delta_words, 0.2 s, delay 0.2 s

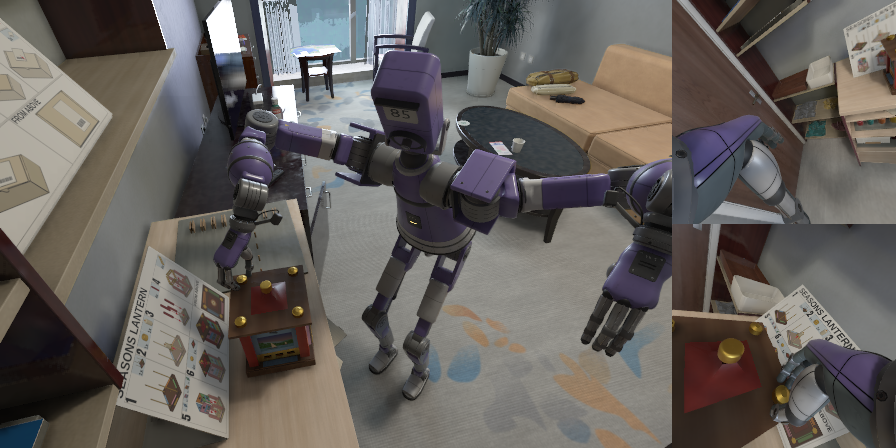R -271 683 624, 3 100 3, -61 4 -79, 31, tips 15 24 125, 24 71 125, 6 69 125, -10 40 66. L 426 525 371, 0 100 0, 66 0 75, 96, tips 15 12 123, 21 -106 124, 4 -106 125, -13 -107 122. Base. Camera 893, -3 63 77, 100 4 0

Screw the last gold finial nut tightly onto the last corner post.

R right 0 tipaway 0 close 18t505511500i497492501m498492501r500500500 L right 0 B500500500
